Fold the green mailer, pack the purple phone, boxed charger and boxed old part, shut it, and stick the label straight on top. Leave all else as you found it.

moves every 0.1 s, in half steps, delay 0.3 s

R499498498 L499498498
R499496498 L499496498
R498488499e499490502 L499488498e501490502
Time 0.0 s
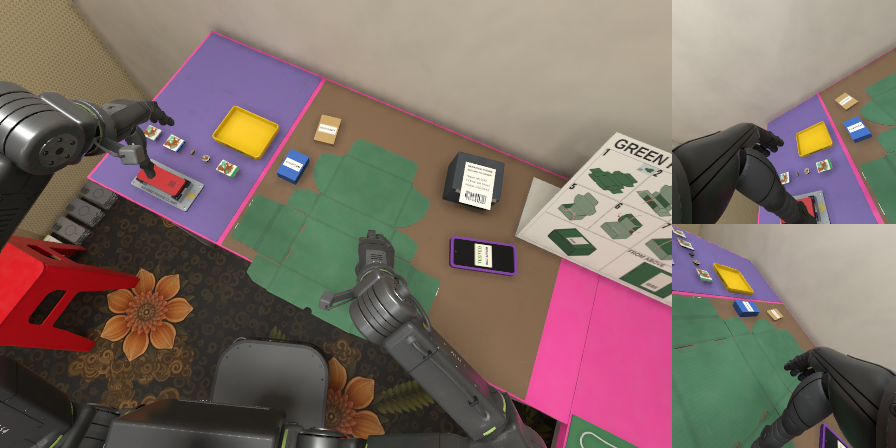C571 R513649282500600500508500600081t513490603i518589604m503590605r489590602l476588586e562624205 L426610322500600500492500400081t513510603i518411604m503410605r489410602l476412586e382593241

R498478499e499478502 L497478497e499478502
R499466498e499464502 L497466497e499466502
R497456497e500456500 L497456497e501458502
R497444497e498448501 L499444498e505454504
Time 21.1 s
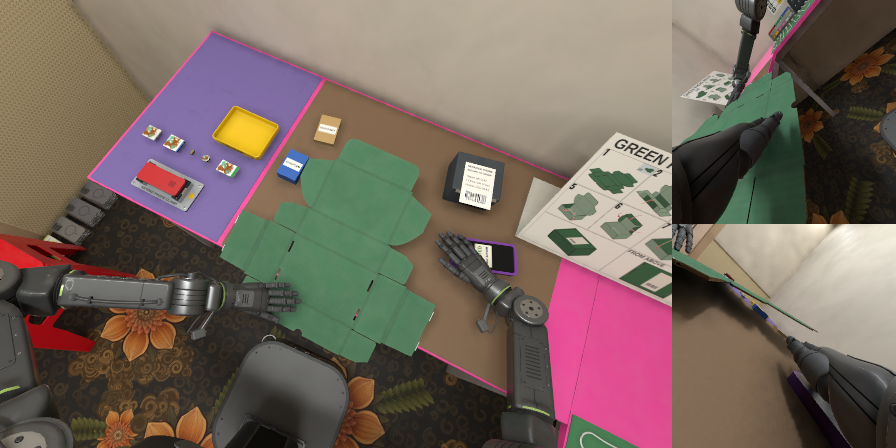C571 R574693291470587540449450570025t546587562i523620582m504629586r485622582l466603572e572641196 L457695266511599513401510508025t547413562i523380581m504370584r486378581l467397571e359627261

hold
R476498512502496501500
R451498525502490501500
R428498540500484500500
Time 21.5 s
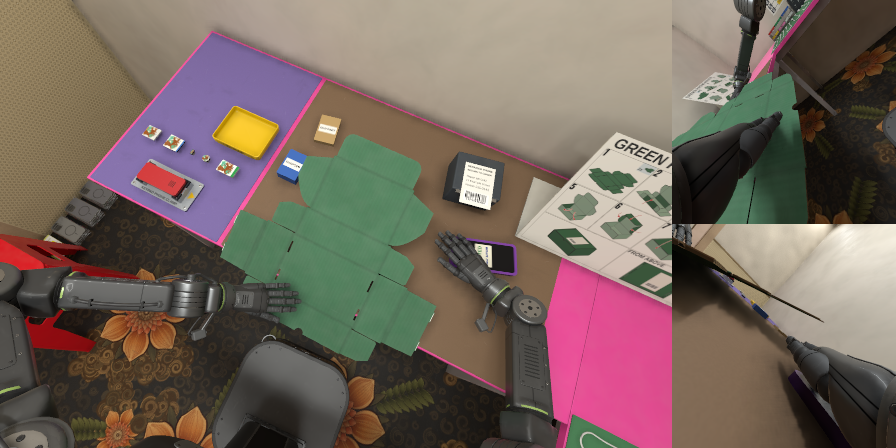C571 R574693291470587540449450570025t546587562i523620582m504629586r485622582l466603572e571641197 L457695266512598514401511508025t547413562i523380581m503370585r485378581l467397571e359627261

R416498545500480500500l500500501 Lr500501502
R411500547500478500500
R411500549500478500500
R413500548500480500500e453494570 Lr499503503
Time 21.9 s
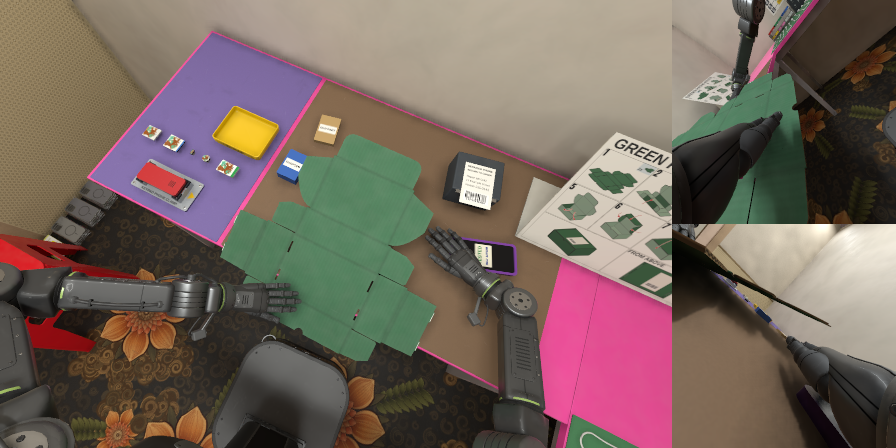C571 R567693295468587539445450567025t546587562i523620582m504629586r485622582l466603571e569642200 L457695266512598514401510508025t547413562i523380581m503370585r485378581l467397571e359627261

R418498545501482498500 Lm501502502r500504504
R431498536501484498500 Lr499503503
R449498527500488500500l500500499 Lr499501501
R471498514500492500500 L498498499m500503502r499501500
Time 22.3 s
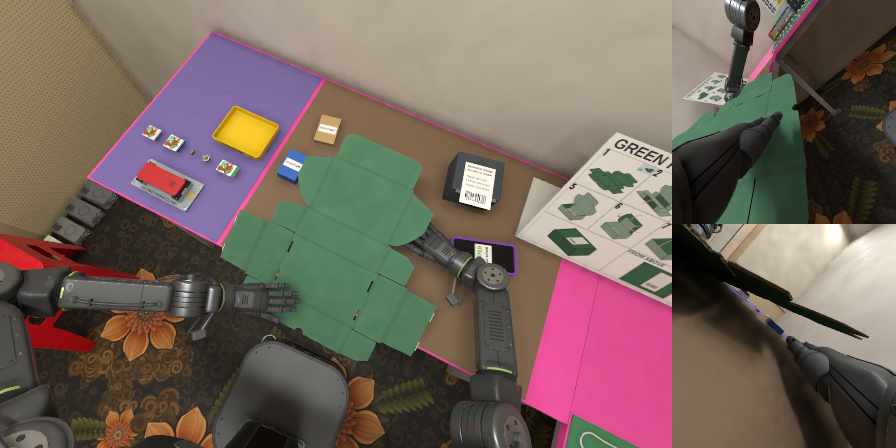C571 R550694304463587534437450559025t546587562i523620582m504629586r485622582l466603572e562642212 L456695266512598514401511508025t547413562i523380581m503370585r485378582l467397571e359627261

R486500504 L497494497497500503500m500503503
L497492497496500505500
R499498498 L497492497496498505500m500502503r500502502
L495492496497498503500m500504504
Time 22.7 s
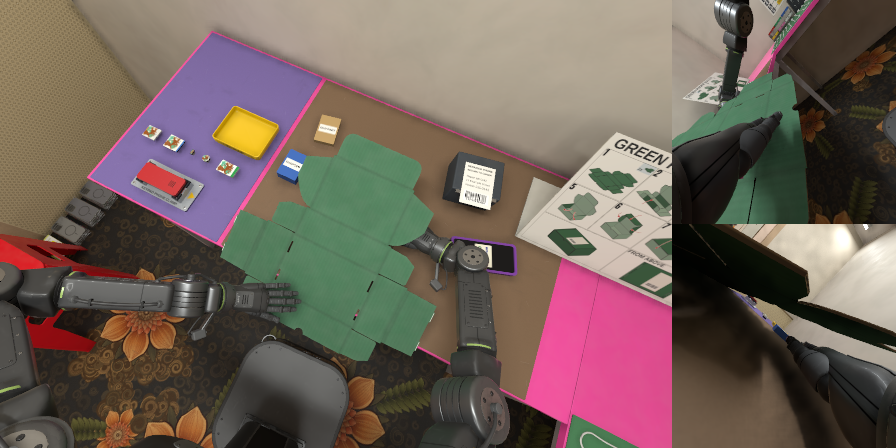C571 R540694310461587531432450554025t546587562i523620582m504629586r485622582l466603572e554641221 L456695266512598514401511508025t547413562i523380581m504371585r485378582l467397571e359627261

L497490497497500503500
L497486495498500501500m500504504r500500501
L502482494498498501500m500504504r500499499
L514476496499494498500m500500501r500498499
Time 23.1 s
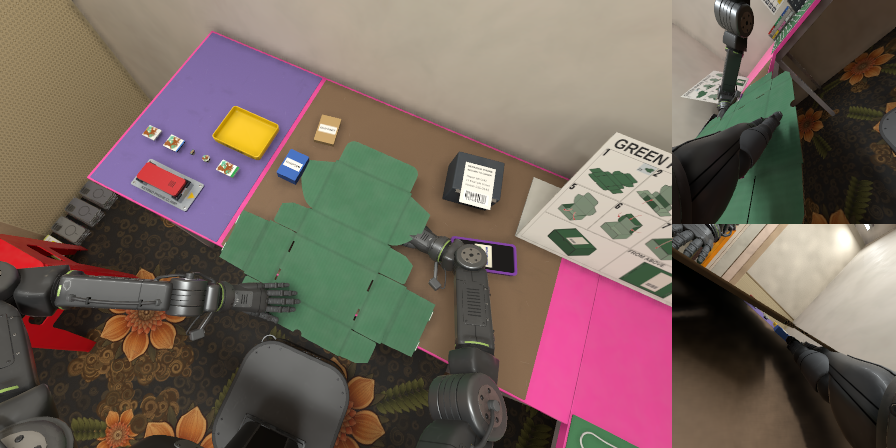C571 R540694310461587530431450553025t546587562i523620582m504629586r485622582l466603571e554641221 L456694265510599512401509507025t547413562i523380581m504371585r485380582l467397571e359626261

L531472501499488496500m500498498
L553474511500484494500m500496496
L569480522500482494500r500500499e551532531
L581484530500480494500r500501500
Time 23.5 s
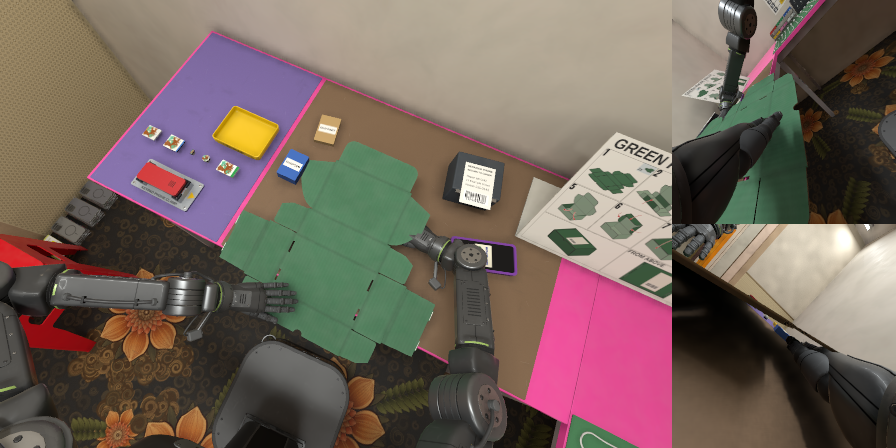C571 R540694310461587530431450553025t546587562i523620582m504629586r485622582l466603571e554641221 L456691265509599511401509506023t547413562i523380581m504375589r485379582l467397571e359625261

L582486532500480492500
L572494531500484494500r500501500
L557504527499488496500r500501500
L538514521499492498500r500497496
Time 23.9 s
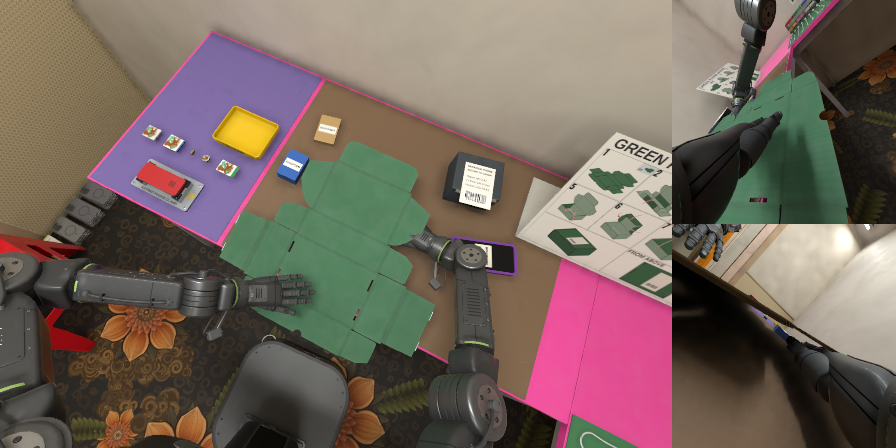C571 R540694310461587530431450553025t546587562i523620582m504629586r485622582l466603571e554641221 L466687268511599511401512497025t547413562i523380581m504371586r485379583l467397571e366631266

L523522515496494501500
L512526510493498504500
L505528506488500505500
L501526502488500507500
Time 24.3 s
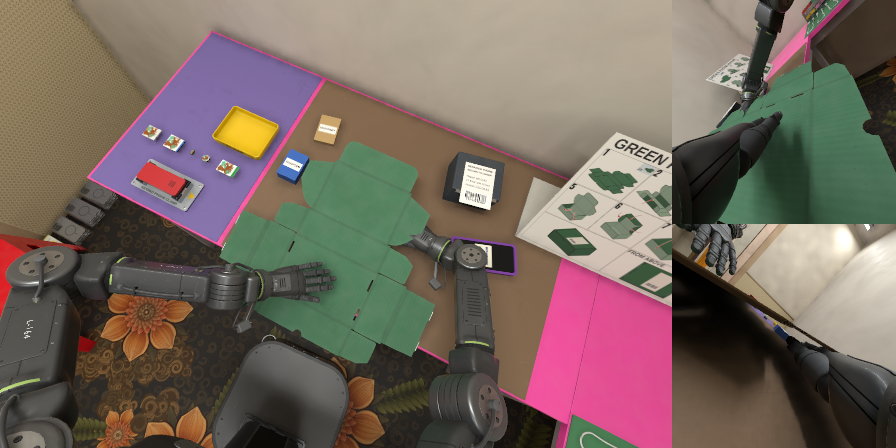C571 R540694310461587531431450553025t546587562i523620582m504629586r485622582l466603571e554641221 L479687274513599511402515486025t547413562i523380581m504371585r485383587l467397571e376636270

L502526501488500507500r499498497
Lm499502503r499499498
L500514500
Lm499504505r499500499
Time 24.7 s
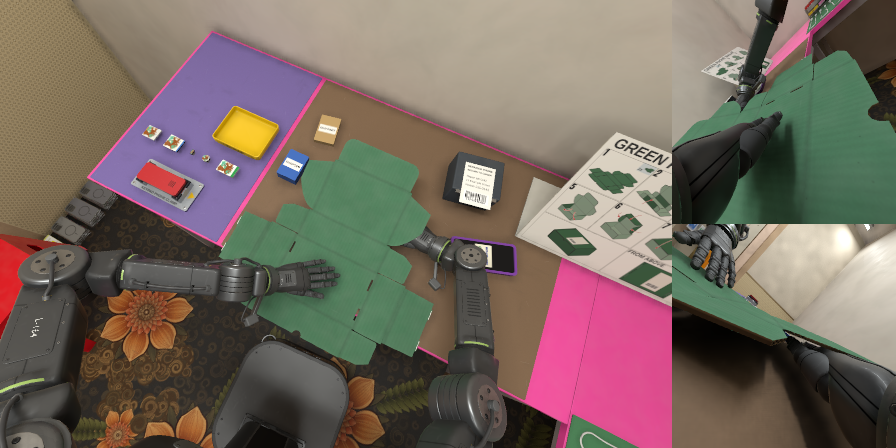C571 R539694310461587531431450553025t546587562i523620582m504629586r485622582l466603571e554641221 L480692275512599505402512485026t547413562i523380581m504369583r486379583l467397571e379637271

Lm499505506r499500499
Li500502502r499503501
R501494496 Lm499506507r499501498
R501480488499500498500 Li500502503r499502500
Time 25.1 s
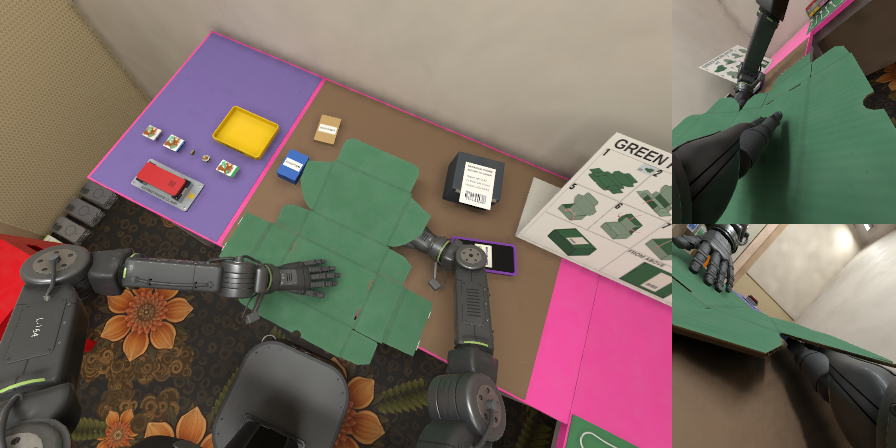C571 R539694310460587531432450553025t546587562i523620582m504629586r485622582l466603571e553641221 L481693276512599503402512485027t547413562i523378580m504368582r486378581l467397571e379638271

R500464477497500495500 Lm499507508r499499497
R500450465495500494500 L499508498i499502503r500501501
R496442455495498494500t503499500 Li499502502m499508509
R488444447493496494500e563468441 Lm499509510r500499500
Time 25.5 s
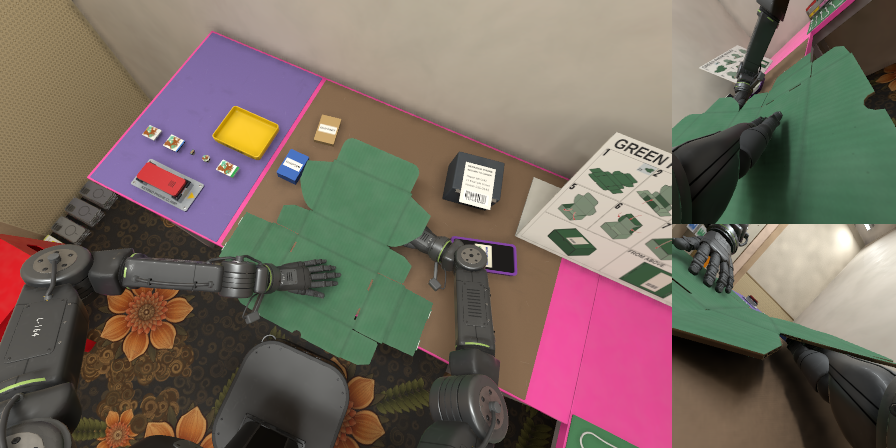C571 R539694310461587531431450553025t546587562i523620582m504629586r485622582l466603571e555641220 L481693276512599503402512485026t547413562i523379580m504368582r485378580l467397571e379638271

R481448443494494492500t503500499e555466447 Lr500501502
R475456441493490490500t503500499e546462457 Li499503504m499509510r501502503
R475462443489486487500t502500499e536460471 Lm499510511
R476470447487480482500e525458486 Lm499511511r500501502
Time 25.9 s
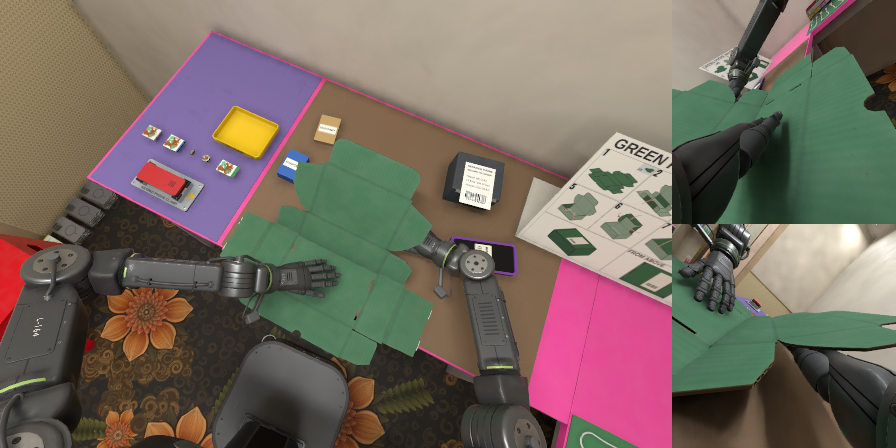C571 R539685304465589528429455554025t545587563i523620582m504629586r485622582l466603571e567637209 L481693276512599502402513485027t547413562i523378580m504368582r485378579l467397571e379638271

R478478452484476477500e516458503 Li500503504
R481484459484474475500t505499498 Li500504504m500511511r501501503
R485490466485472473500 Li500503503r501501502
R485494473487470473500 Li500505504
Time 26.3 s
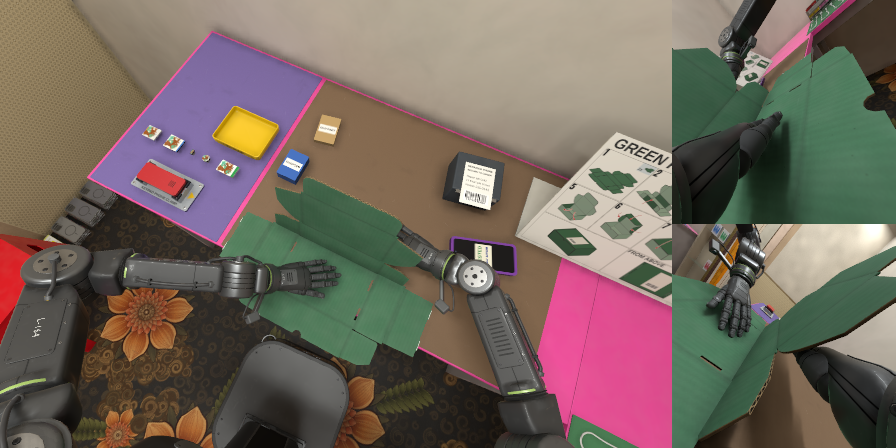C571 R535677292472594519421466551024t544588563i523620582m504629586r485622582l466603571e575630202 L481693275512599502402513485026t547413562i522379581m503369583r485378581l467397571e379638271

R484496477489468474500t504499499 Li500502502m499511511r501503504
R483498479491468474500t504499500 Li500502502m499511511r500501500
R484500483492468477500 Li500503503m499511512
R485502487493470479500t505498501 Li500502502m499512512r500502502
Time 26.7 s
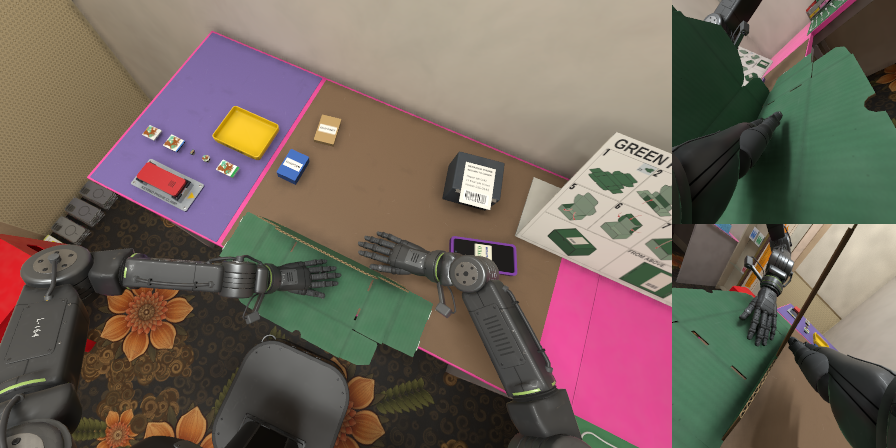C571 R532676286486599507409485539024t544589562i523620582m504629586r485622582l466603571e576623205 L481693276513599502402513485025t547413562i522380582m504370584r485378582l467397571e379638271

R486506490496472486500t507497500 Lr500501501
R490504493498478491500t507497501 Li500503503
R493502496499486496500t507497500 Lm499513513
R498500499500498500500t505497501 Lm499514513
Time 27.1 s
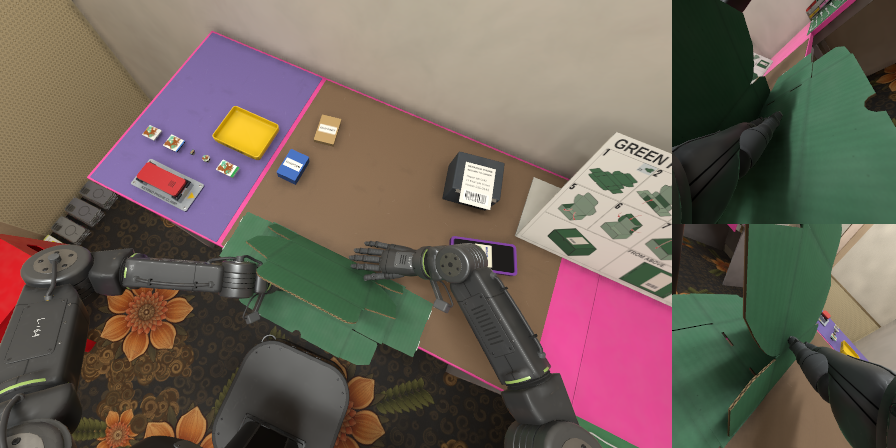C571 R530676282501600500402500521023t544589562i523620582m504629586r485622582l466603571e573621210 L481693276513599503402513485025t547413562i523380581m504369584r485378581l467397571e379638271

R505498504503508505500
R510496507503520511500t502499500
R515494513504526516500 Lm500514513
R518494516505532518500t499500500e512504479 Lm500514514r500501502
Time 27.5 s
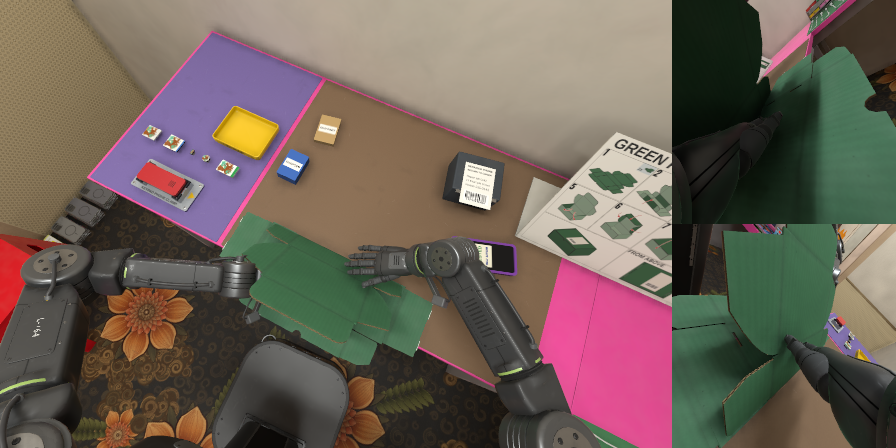C571 R529676281504600499401504511025t549587562i522620582m504629586r485622582l466603571e572620212 L481693276513599503402513485025t547413562i523380581m504370584r485378582l467397571e379638271

R519496520508534521500 Lm500515514
R521502529510532524500t499500501 Lr500501501
R522508540513530527500t497501501 Li499502503r500502502
R525514551514528529500t500500501
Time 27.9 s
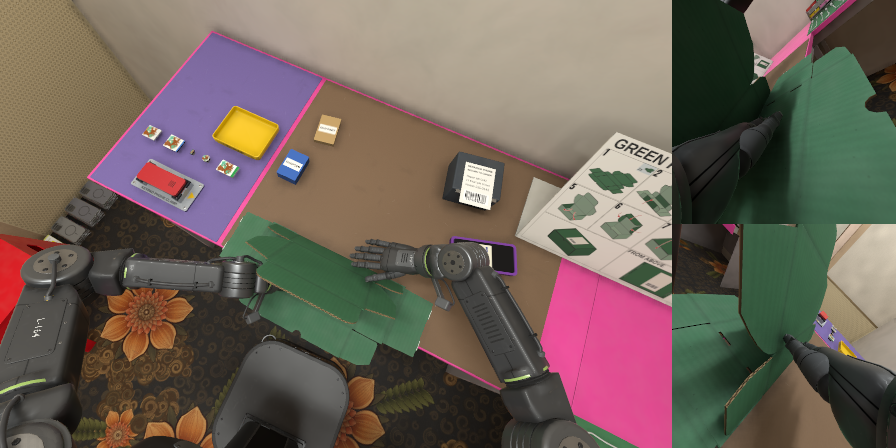C571 R531675284495600501404495526026t550586562i523620582m504629586r485622582l466603571e574622209 L481693276513599503402513485025t547413562i523380582m504370584r485378582l467397571e379638271

R526520555515526527500t501499500 Lm500516514r500501501
R528536560514522523500t502499500
R532550561513520518500 Li500502502
R537560559511518513500t500501500 Lr499500500
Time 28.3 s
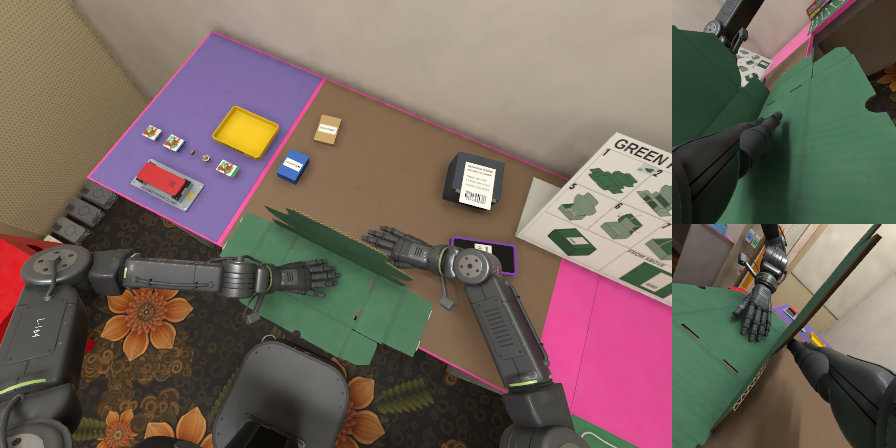C571 R534676290482598509411480542025t547587563i523620582m504629586r485622582l466603571e574626207 L481693276513599503402513485025t547413562i522380582m504370585r485379582l467397571e379638271

R545560546508516509500t499501500 Lr499500500
R566544511503518503500t498501500 Li500501502m500516514r499500500
R586526475501520498500e517502476 Lr501500500
R601510452497522495500t501500500e542492450 L495512496497498510500i500501502m499516515
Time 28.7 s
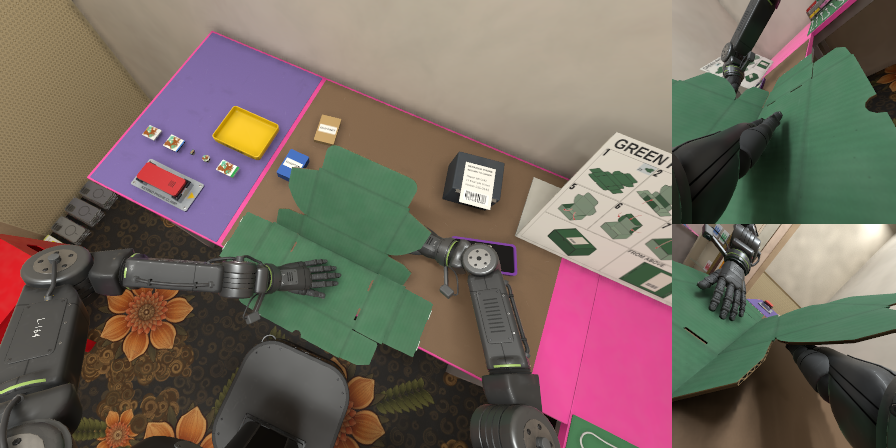C571 R540683301469593520422464551026t549586563i523620582m504629586r485622582l466603571e566635213 L481693276513599503402513485024t547413562i522380582m504371585r485379582l467397571e379638271

R605504447497522495500t500500499e541488445 Li499504504
R600504448495522494500t499500500 L496512499i500501501m499517515
R593504452495520494500t499500500
R576504462497516495500t498501500 Lm500517515
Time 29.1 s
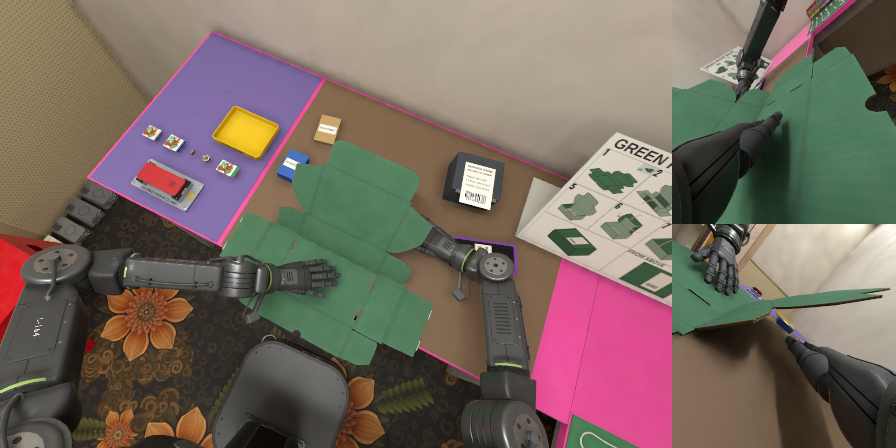C571 R555690301471592525430462561025t547587563i523620582m504629586r485622582l466603571e566636211 L481693276513599503402513485025t547413562i523380582m504370585r485378582l467397571e379638271

R556502471499512498500 Li500500499
R532502482 Li500500499
Rt501500500 Li500500499
Rt501500500 Li500500498
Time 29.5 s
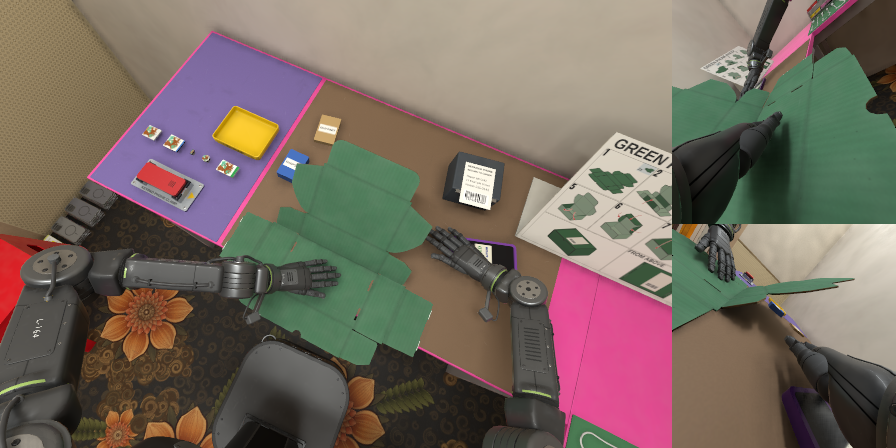C571 R572691292477594526437465570025t547587563i523620582m504629586r485622582l466603571e572635202 L481693275513599502402513484024t547413562i522381583m504371585r486378582l467397571e379638271

Li500500498
Rt501500500 Li500500497
hold
hold
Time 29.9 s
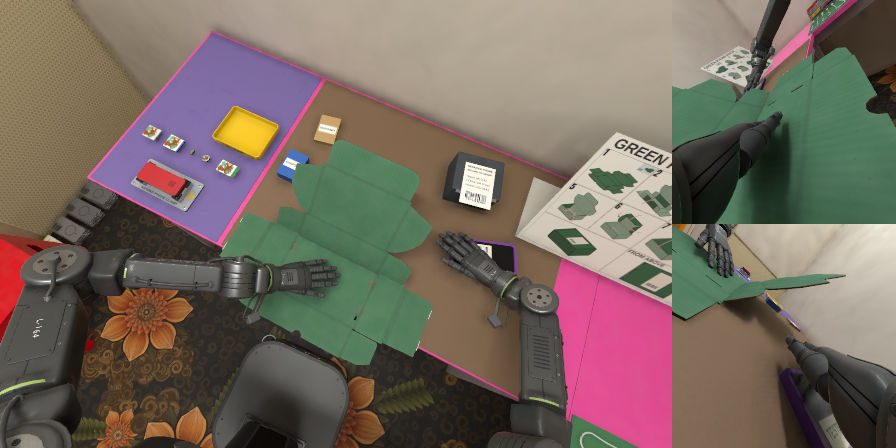C571 R577691290478594526439465572025t547587562i523620582m504629586r485622582l466603571e573635201 L481693275513599502402513484024t547413562i522381583m504371585r486378582l467397571e379638271

Li500499497r499500500
Rt499500500 L494512498i500498500m499518515
Li500498500
Rt498501500
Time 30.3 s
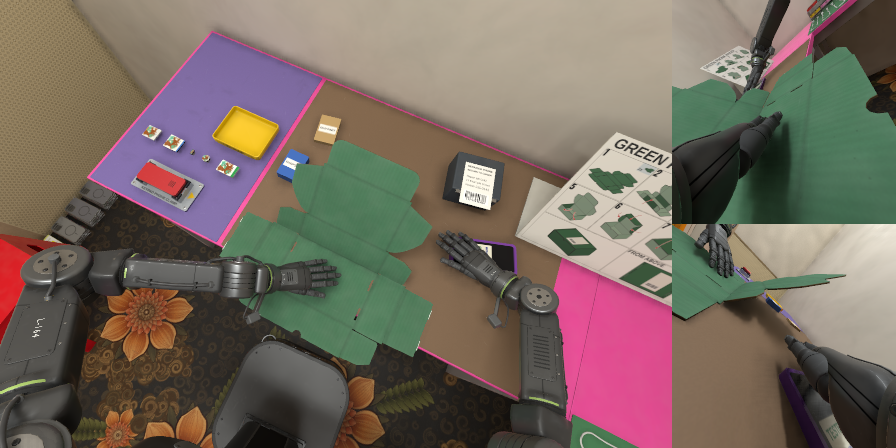C571 R577691290478594526439465572025t548587562i523620582m504629586r485622582l466603571e573635201 L481693276513599503402513484024t547413562i522381581m504371585r486378582l467397571e379638271

Li500501502m499518516
hold
Rt499500500
R493490490 Lm499519517
